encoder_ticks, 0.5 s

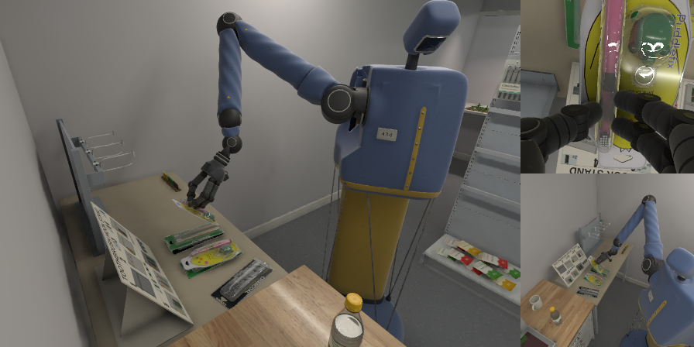R joints 24 124 -69 140 -12 -39 41, 416 -721 1023, 55 -41 -73, 55 83 -5, 9, tips 0 -16 176, 15 16 178, -15 15 178. Torso joints 748. Base. Camera 1246 -245 1582, -87 -23 -43, -26 96 2
2326,3464,1264,3637,1914,1599,2510,9,0,-16,176,15,16,178,-15,15,178,748,0,0,2048

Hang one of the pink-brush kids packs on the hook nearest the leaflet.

2505,3458,876,3561,2459,1627,2071,0,0,2,168,15,2,172,-15,0,172,748,0,0,2048
